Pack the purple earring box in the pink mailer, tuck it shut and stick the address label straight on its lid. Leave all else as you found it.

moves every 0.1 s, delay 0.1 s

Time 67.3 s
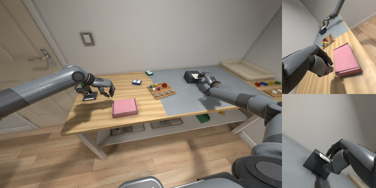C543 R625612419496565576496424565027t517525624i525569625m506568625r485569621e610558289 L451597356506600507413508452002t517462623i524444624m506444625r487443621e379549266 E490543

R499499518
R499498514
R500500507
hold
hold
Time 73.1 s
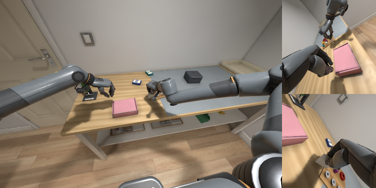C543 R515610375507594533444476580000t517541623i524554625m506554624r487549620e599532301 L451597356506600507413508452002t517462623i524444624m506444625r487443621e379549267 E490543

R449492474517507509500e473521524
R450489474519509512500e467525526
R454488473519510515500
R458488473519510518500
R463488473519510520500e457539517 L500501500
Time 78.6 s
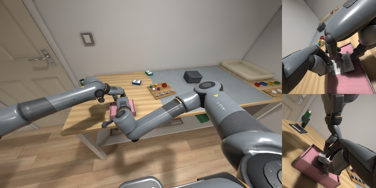C543 R470611343493590542481457588019t517527623i525562624m506563625r486563621e565561320 L465615360505600508415509448001t519461624i524444624m506444625r487443621e386558276 E490543

Lt495506501
Rt500502500 Lt495507501
Lt495507501
Lt495507501
hold
R498501503 Lt494507501
R498502504
hold
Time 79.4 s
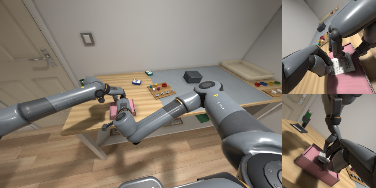C543 R470612341493590542481457588015t517531624i525562624m506563625r486563621e565561320 L465615360505600508415509448002t517462623i524444624m506444625r487443621e386558276 E490543

hold
R501500501 L497508501
R508496498 L498502499500503500500
R518490495500499500500 L499496496500505500500
R531484499500495500500 L501495488500504500500t498507502
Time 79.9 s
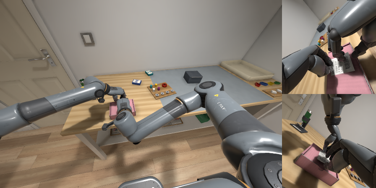C543 R472611340493590542481457588015t517531624i525562624m506563625r486563621e567561319 L465615359506600507414509449002t514463623i524444624m506444625r487443621e386558275 E490543

R541480506500490500500e560470480 L504497481500503500500t501501500
R547479516500485500500e571461466 L504504484t504496499
R548480525500481500500e573461451 L503509492t504494499
R548482530500479499500e565464442 L501508498
R547483530500479499500e547467443 Lt502496500
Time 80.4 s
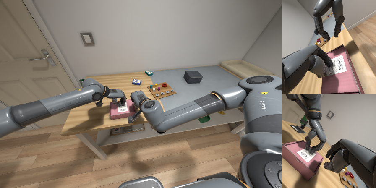C543 R492601346484590540462457582015t517531624i525562624m506563625r486563621e598546305 L466615353506600508412509453006t515466624i524444624m506444625r487443621e383557272 E490543

R540485526500483500500 L501500498
R530489519499487501500 L502495495t503496499
R516494511499493500500 L502496491
L502500487t501500500
R500499500500500500500 L501506489t499501500
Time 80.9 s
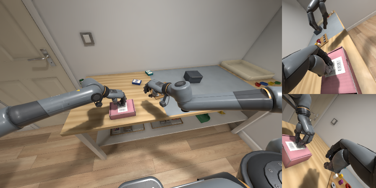C543 R510594357474591534441458569015t517531624i525562624m506563625r486563621e613534283 L467613350506600507412508453001t518461623i524444624m506444625r487443621e382557271 E490543

L500509495
L501507499t499501500
L501504500
L500499499
L500495497
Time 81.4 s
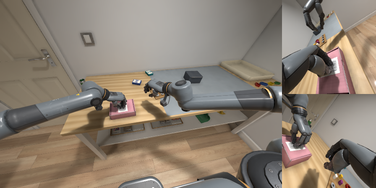C543 R511594357474590534441457569015t517531624i525562624m506563625r486563621e613534284 L468615347506600507412508453002t516462623i524444624m506444625r487443621e382557270 E490543

L502495493t501501501
L503500488
R500500499 L502506490
L500508496
L500506500
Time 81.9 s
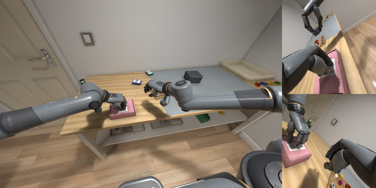C543 R511594357474591534441458569015t517531624i525562624m506563625r486563621e613534284 L468615343506600507412508453003t517463624i524444624m506444625r487443621e380557268 E490543

Lt500500499
hold
hold
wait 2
R500500500
Lt500499501
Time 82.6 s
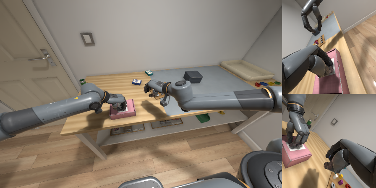C543 R511594357474591534441458569015t517531624i525562624m506563625r486563621e613534284 L468615343506600507412508453003t517463623i524444624m506444625r487443621e380557268 E490543

hold
hold
hold
hold
Rt500494500i501506500m500506500r499506500 L500498500t500505500i500495501m500495500r500495500
Rt500489500i501512500m500511500r499509500 L498490500t500513499i501490500m500489499r499490500
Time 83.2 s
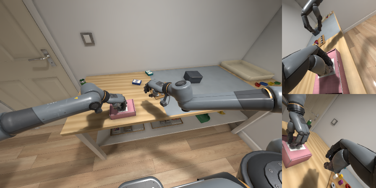C543 R511594357474590534441457569016t517531624i525562624m506563625r486563621e613534284 L468615343505600507412508453002t517462624i524443624m506444625r487443621e380557268 E490543

Rt500485500i501515500m500514500r499515500 L491478501t500518499i501485500m500488499r499485500
Rr499511500 L482471499t500518500i502483500m500487500r498483500
Rt500494500m500506500 L472469497t500512500m500487500e489477482
L464472496e489476477
R500500500 L460473497m500495500
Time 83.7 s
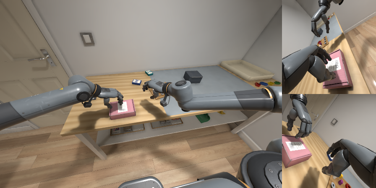C543 R511594357474591534441458569046t517515624i526578624m506578625r485578621e613534283 L459603342506600507412509453043t517483624i526423625m506425624r485423621e377550263 E490543

L462474497i500499500
L468478497500500500500
L477484498
L487492499
hold
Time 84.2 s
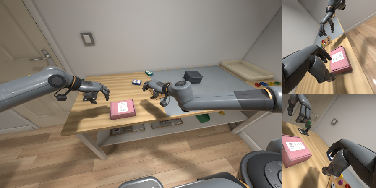C543 R511594357474591534441458569047t517515624i526578624m506579625r485579621e613535284 L443592341506600508412509453047t517485623i526422625m506422624r485422621e373542251 E490543

hold
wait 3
R500500499
hold
R500499499
hold
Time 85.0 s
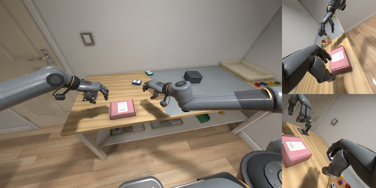C543 R511594356474591534441458569047t517515624i526578624m506579625r485579621e613534283 L442592341506600507412509453047t517485623i526422625m506422624r485422621e373542251 E490543

hold
hold
hold
hold
hold
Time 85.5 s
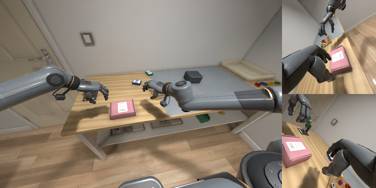C543 R511594356474591534441458569047t517515624i526578624m506579625r485579621e613534283 L442592341506600507412509453047t517485623i526422625m506422624r485422621e373542251 E490543

hold
hold
hold
hold
hold
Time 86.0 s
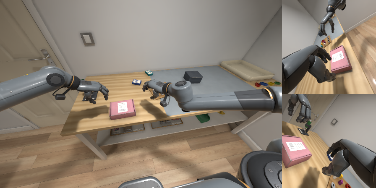C543 R511594356474591534441458569047t517515624i526578624m506579625r485579621e613534283 L442592341506600507412509453047t517485623i526422625m506422624r485422621e373542251 E490543

done
